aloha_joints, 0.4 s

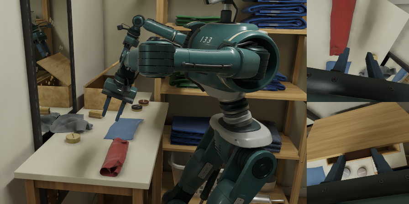R joints 112 113 -90 96 82 -88 4, 295 -657 259, 37 -15 -92, -37 -93 1, 60. L joints 97 19 -101 111 -107 73 -9, 429 -10 161, 32 -12 -94, 91 -23 34, 38. Torso joints 407. Base. Camera 527 1046 542, -22 -93 -30, -97 22 2
[1.686, 0.326, -1.770, 1.930, -1.867, 1.281, -0.152, 0.35, 1.954, 1.964, -1.572, 1.684, 1.424, -1.530, 0.068, 0.54, 0.407, 0.000, 0.000, 0.000]

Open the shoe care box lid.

[1.686, 0.326, -1.770, 1.931, -1.867, 1.281, -0.152, 0.35, 1.952, 1.937, -1.554, 1.662, 1.420, -1.543, 0.070, 0.52, 0.407, 0.000, 0.000, 0.000]
